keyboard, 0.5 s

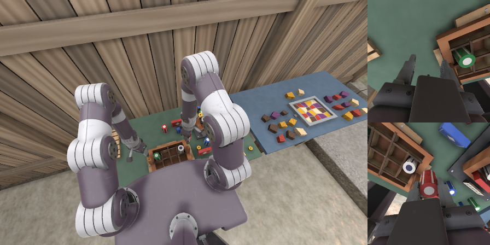R 25 736 355, 0 100 1, 42 -1 91, 38. L -265 808 277, 0 100 -1, 96 -1 -28, 57. Base. Camera 908, 0 85 52, 100 0 0

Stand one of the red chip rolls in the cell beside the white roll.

R> a81 f31 s49 q4 x6 L> a1 s1
